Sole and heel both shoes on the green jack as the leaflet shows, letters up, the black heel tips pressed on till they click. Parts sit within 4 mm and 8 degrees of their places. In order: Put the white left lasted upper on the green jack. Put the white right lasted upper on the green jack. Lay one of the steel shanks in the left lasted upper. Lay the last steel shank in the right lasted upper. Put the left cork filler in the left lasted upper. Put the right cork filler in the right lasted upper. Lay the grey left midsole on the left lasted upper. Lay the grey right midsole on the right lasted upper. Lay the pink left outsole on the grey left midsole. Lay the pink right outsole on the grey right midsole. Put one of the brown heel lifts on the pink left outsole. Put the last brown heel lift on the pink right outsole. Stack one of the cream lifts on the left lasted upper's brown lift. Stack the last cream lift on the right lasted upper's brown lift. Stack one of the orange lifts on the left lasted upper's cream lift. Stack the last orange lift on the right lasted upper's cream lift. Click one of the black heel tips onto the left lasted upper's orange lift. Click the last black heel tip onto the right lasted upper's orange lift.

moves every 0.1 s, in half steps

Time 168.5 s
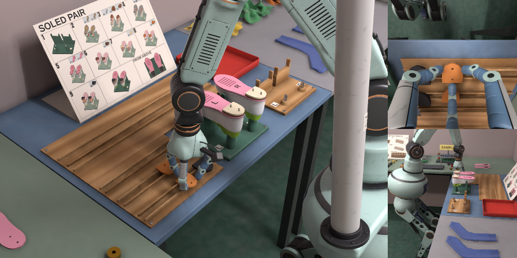C537 R499708471500600500406500466041t500471647i525515647m475514647e535566472

Rm511494500
Rt500508499i497498500m506497500
Rt500505496i496497497m505497496
Rt500505495i495497496m506496495
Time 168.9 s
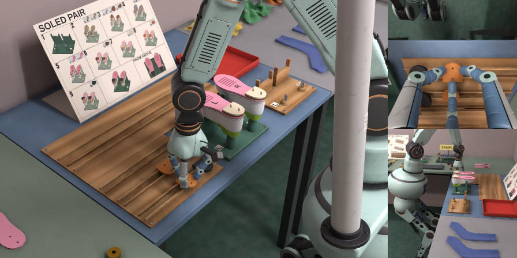C537 R499707471500600500406500466030t500478647i521512647m480512647e536565471

Rt500509497i489494496m511494496
R501492502m511494497
R503472503
R511450513t500508498i490494497m510495497
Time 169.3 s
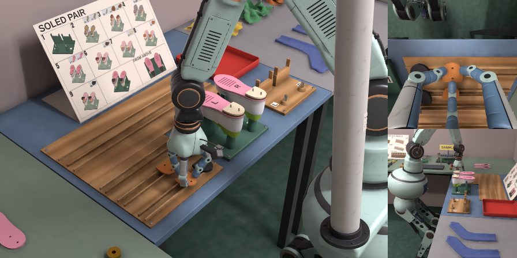C537 R499706471500600500406500466029t500479647i521512647m480511648e538564471

R524432528t500506498i491495497m508495497
R537424540m509495496
R544420548t500507497i490494496
R545422552t500508497i489494495m510494495
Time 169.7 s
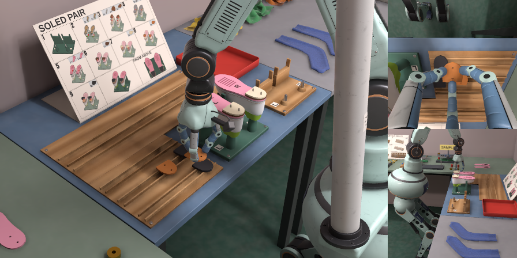C537 R506689479499600500406499466029t500479647i521512648m480512648e555554472

R549424555i489493495
R550430559m511494495
R554438564
R559454568
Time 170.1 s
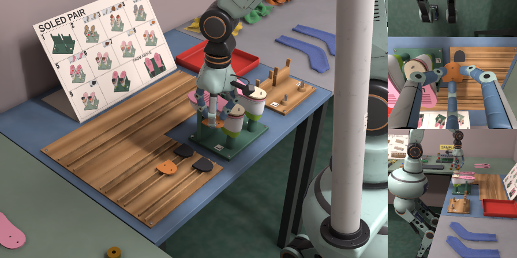C537 R517673492499600499406499466029t500479647i521512648m480512648e573547469

R561474572
R551494561
R533510541
R519514523
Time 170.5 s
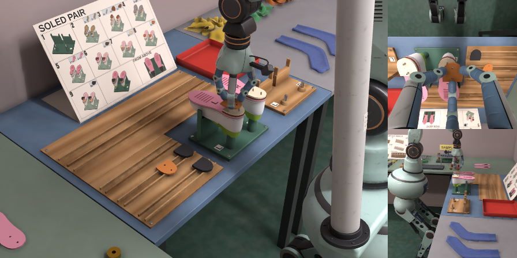C537 R528671504499600499406499466029t500479647i521512648m480512648e577546468

Rt500507497i490494496m509494496
Ri491495496m508495496
hold
Rt500506498
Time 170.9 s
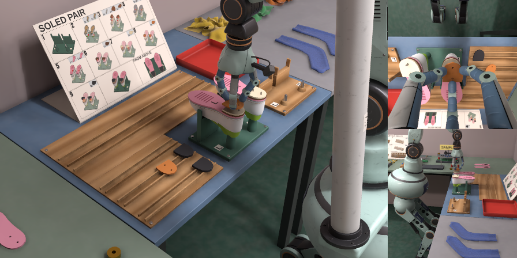C537 R528672505500600500406500466029t500479647i521512648m480512648e577546469

hold
hold
R503504503
R506508504
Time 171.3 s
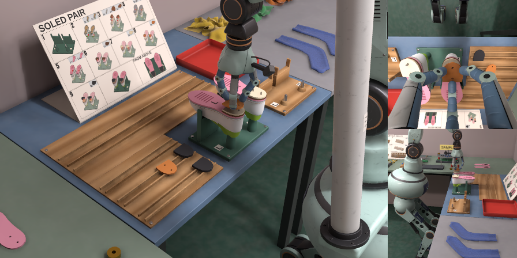C537 R529672505500600500406500466029t500479647i521512648m480511648e577546469

R505508502498500501500
R500506500
R500508500
R500510500
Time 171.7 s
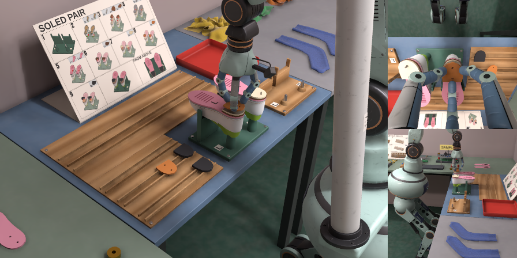C537 R529674505500600499406499466029t500479647i521512648m480511648e576547470

hold
hold
hold
R500504500
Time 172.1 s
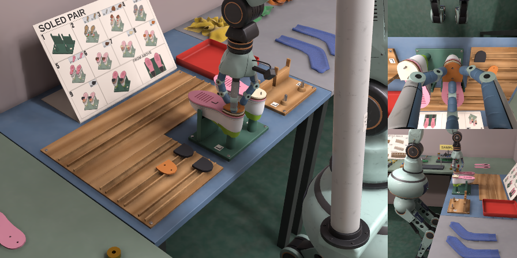C537 R529675505499600499406499466029t500479647i521512648m480511648e575547470

R500506500m508495497
Rt500503498i494497497m505497497
R500502500t500497499i500500499m499500499
Rt500492499i504502499m496503499
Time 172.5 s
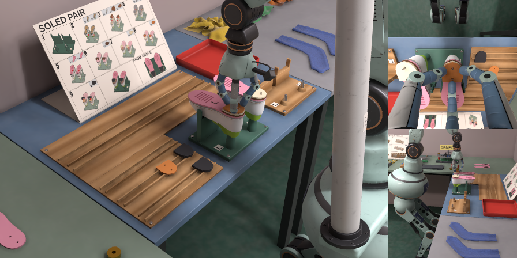C537 R529676505500600499406499466030t500478647i521512647m479511647e574547471

Rt500492500m495503499
hold
hold
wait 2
R500498500
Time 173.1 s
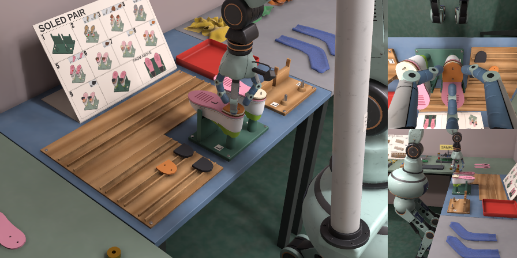C537 R529676505500600499406499466041t500471647i525514647m475514646e574547471

R500494500
R497482499
R489472493
R468478481500502500500
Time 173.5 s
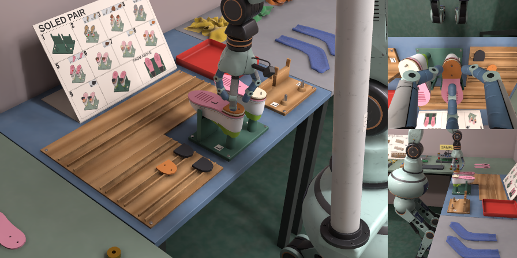C537 R528672505499600499406499466042t500471647i525514647m475514646e577546469

R443490469
R426502462500504500500
R420512458500506500500
R424534458500504500500
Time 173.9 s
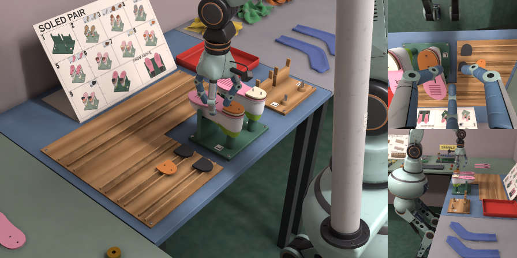C537 R516671498500600500405500469042t500471647i525514647m475514646e570548471

R432554462500504500500
R433568466498506501500
R435576465499506503500
R435580465501506502500
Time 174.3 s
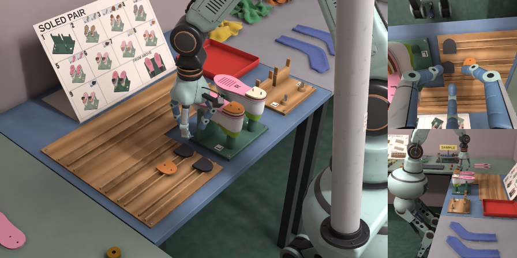C537 R499686489501600500404501473042t500471647i525514647m475514646e552556475

R435576465501506502500
R443566471
R459552478499502503500
R479530488
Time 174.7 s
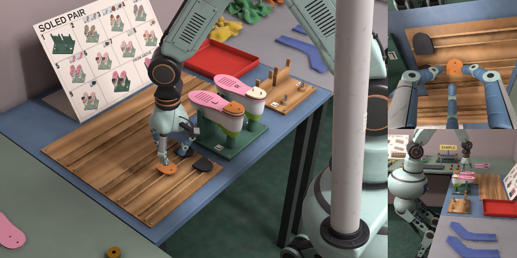C537 R487700483501600500403501476042t500471647i525514647m475514646e536566475

R494510496501502502500
R500500500
hold
R501502502
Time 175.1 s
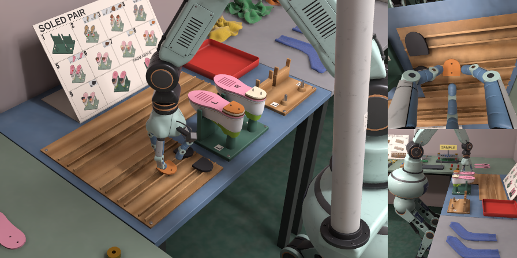C537 R486701482500600500403500477042t500471647i525514647m475514646e535567475

R501516502
R499528503
R498530501
R500526500
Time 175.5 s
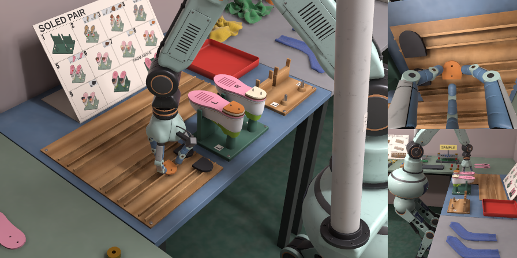C537 R486706483500600500403500477042t500471647i525514647m475514646e532569476

R500514500
hold
R500500500
Rt500506500i494497500m504498500
Rt500512500i489494500m510495500
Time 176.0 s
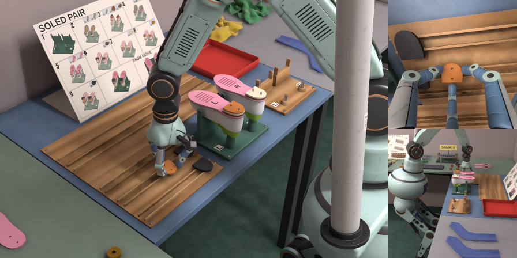C537 R486708483500600500403500477040t500472647i524514647m475514646e531571476

Rt500513500i489494500m510494501
Rt500502499i498498499m501500500
Rt500505497i492495496m506496497
Rt500506496i491494495m508495495
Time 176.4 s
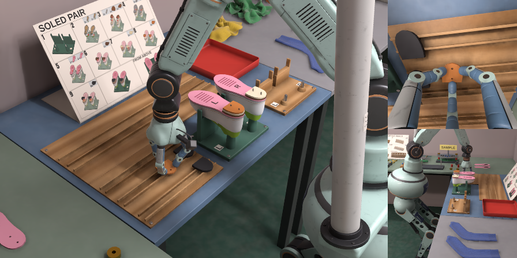C537 R486707483500600500403500477030t500479647i520512647m479512647e531570476

R502500499
R503482501
R508458506t500505498i492495496m507496497
R525436517500498500500i493496497m506497498
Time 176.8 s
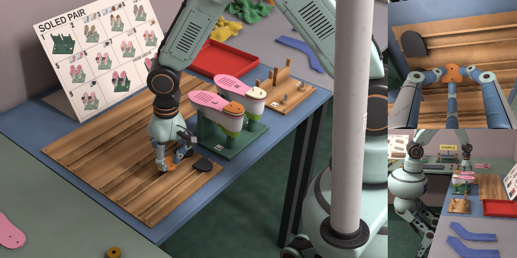C537 R486704483500600500403500477030t500478647i520512647m479512647e535567476

R541422528
R551416537500496500500
R559416541499496498500i492495497m507496497
R562422544499496498500t500506498i491495496m508496497
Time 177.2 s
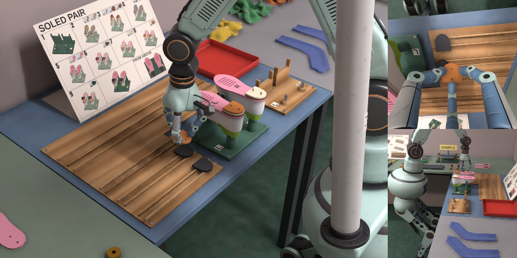C537 R497685490499600500403499474030t500478647i520512647m479512647e552556475

R567426547499496498500
R573436553501496497500
R578450556501496497500
R585466562499496498500
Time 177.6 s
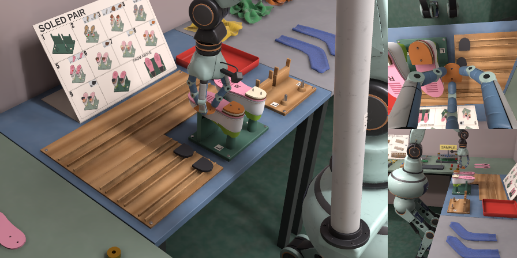C537 R513671501499600500404499471030t500479647i520512647m479512647e569549472

R587482563499496498500
R592494564501496497500
R590500564501496497500
R587502563501496497500
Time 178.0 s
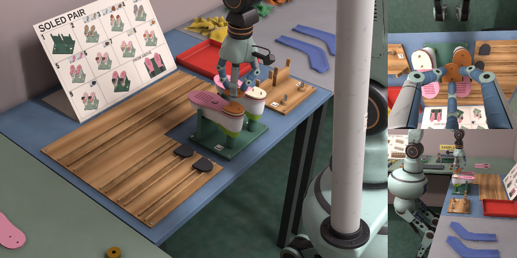C537 R532669515499600499405499468030t500479647i520512647m479512647e576547470

R581504557
R556512540501498497500
R531518523
R512514511
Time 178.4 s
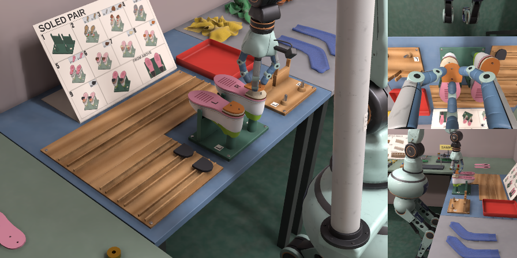C537 R544671524499600499406499467030t500479647i520512647m479512647e577547472

Rt500505498i493496497m506497497
R503502501502500499500
hold
R500500500
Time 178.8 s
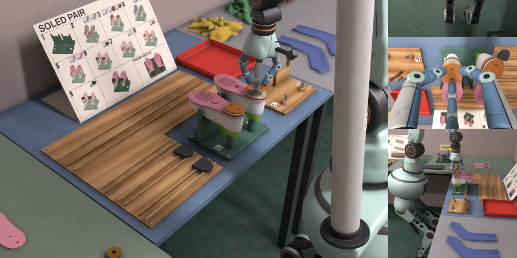C537 R545672524500600500406500467030t500479647i520512647m479512647e577547472

hold
hold
R500504500
R502508499498498501500
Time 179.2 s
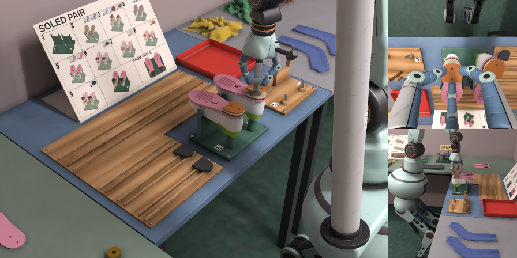C537 R545672524500600500406500466030t500479647i520512647m479512647e576547472

R502508499
R502508499
R500508500
R500510500
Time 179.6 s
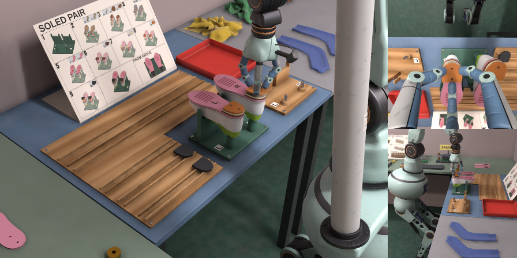C537 R545674524500600499406500466030t500479647i520512647m479512647e576547474

hold
hold
hold
R500504500
R500506500t500504498m506497498
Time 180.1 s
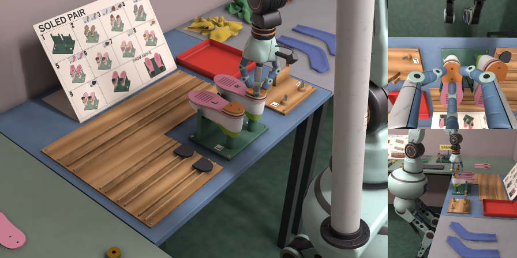C537 R545675524500600499406500466030t500479647i520512647m479512647e575548475

Rt500502499i496497498m504498499
R500502500t500497500i501500499m500501500
Rt500493500i505502499m497502500
Rt500493500i505503500m496503500
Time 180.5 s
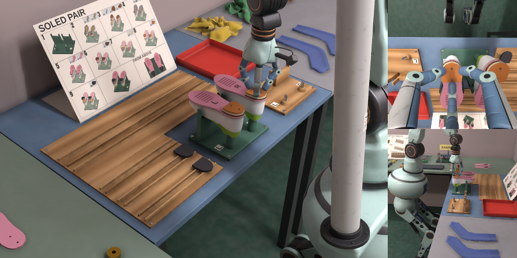C537 R545676524500600499406500466032t500476646i521512646m479512647e575548475

Rt500494500
Rt500498500
Ri501501500
hold
R500498500
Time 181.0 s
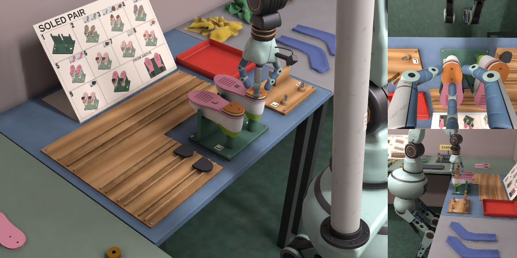C537 R545676524500600499406500466042t500471647i525514647m475514647e575548475

R500492500
R497482499
R493474492t500501500i498499500m502499500
R476476474i499500500m501500500
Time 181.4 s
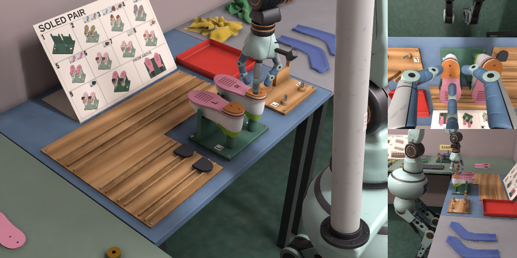C537 R544672523500600499406500466041t500471647i524514647m476514647e577547472

R458484453
R442494435
R432498426
R429500423
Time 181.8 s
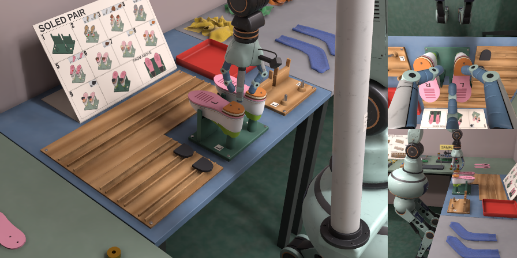C537 R531670509500600500406500466040t500472647i524514647m476514647e578546469

R427502422
R429506423
R432512424
R443524439
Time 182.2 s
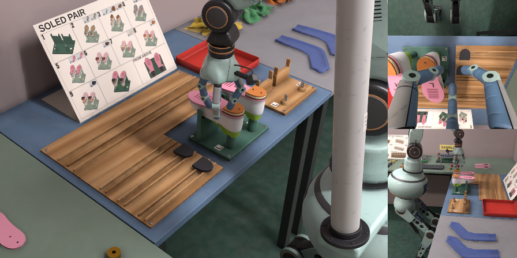C537 R518671494501600500406501466040t500472647i524514647m476514647e574547469

R456538452501500502500
R467550465
R476560474
R486576484
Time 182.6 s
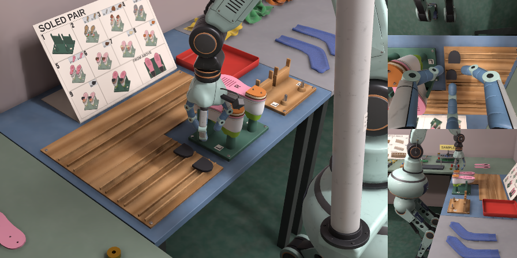C537 R510684486500600501406501466040t500472646i524514647m476514647e562551472

R493592492498500501500
R497584497
R497566499
R500534500
